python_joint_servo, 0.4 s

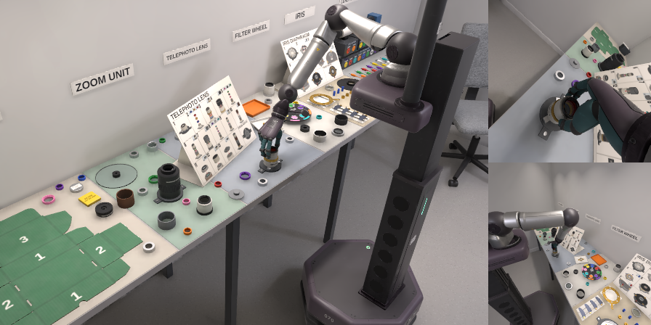R joints 18 88 43 99 129 -11 125, 396 241 69, -1 -1 -100, -9 100 -1, 46, tips 15 15 124, 24 76 125, 6 76 125, -10 43 55, -22 41 51. Torso joints 908. Base. Camera -526 1434 1056, 55 -61 -57, -73 -68 3
arm.servo_j([0.308, 1.544, 0.748, 1.719, 2.246, -0.186, 2.188])
arm.gripper.move(0.046)
arm.move_thumb(0.015, 0.015, 0.124)
arm.move_index(0.024, 0.076, 0.125)
arm.move_middle(0.006, 0.076, 0.125)
arm.move_ring(-0.010, 0.043, 0.055)
arm.move_little(-0.022, 0.041, 0.051)
torso.move(0.908)
base.move(0.000, 0.000, 0.000)

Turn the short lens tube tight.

arm.servo_j([-0.033, 1.341, 0.382, 1.913, 2.795, 0.495, 2.485])
arm.gripper.move(0.031)
arm.move_thumb(0.017, 0.033, 0.122)
arm.move_index(0.023, 0.067, 0.124)
arm.move_middle(0.006, 0.068, 0.123)
arm.move_ring(-0.010, 0.043, 0.056)
arm.move_little(-0.021, 0.041, 0.051)
base.move(0.000, 0.000, -0.001)
